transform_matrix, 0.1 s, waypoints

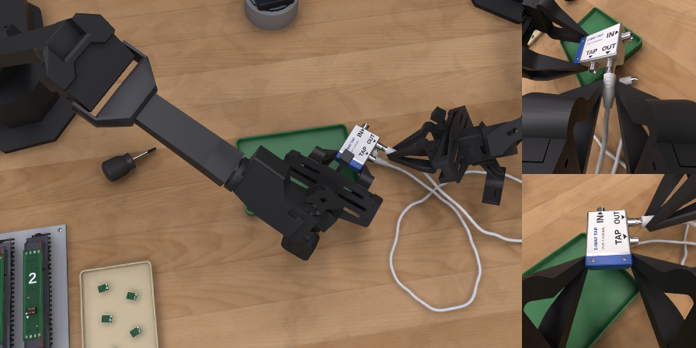R 359 17 55, -50 58 -65, 74 67 2, 44. L 367 95 59, -26 -73 -63, -67 61 -43, 12. Camera 647 -209 863, -36 11 -93, 28 96 0
right matrix: -0.445 0.745 -0.497 0.359 0.469 0.667 0.579 0.017 0.763 0.025 -0.646 0.055; gripper: 0.044
left matrix: -0.699 -0.665 -0.264 0.367 -0.304 0.609 -0.732 0.095 0.648 -0.431 -0.628 0.059; gripper: 0.012

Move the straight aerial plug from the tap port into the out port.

right matrix: -0.438 0.752 -0.492 0.360 0.474 0.659 0.584 0.016 0.764 0.023 -0.645 0.055; gripper: 0.040
left matrix: -0.738 -0.605 -0.298 0.370 -0.269 0.669 -0.693 0.092 0.619 -0.431 -0.656 0.060; gripper: 0.007
